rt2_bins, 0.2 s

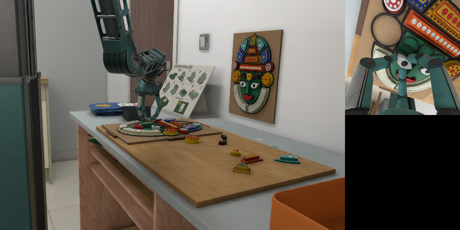R 282 403 64, 0 0 -100, 26 -97 0, 24, tips 0 -20 152, 18 10 152, -18 10 152. Base. Camera 67 -801 302, 25 95 -18, 97 -25 3

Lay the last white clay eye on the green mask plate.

0 128 129 128 128 128 128 239 128 128 128 128 128 128 128 128 128 128 128 128
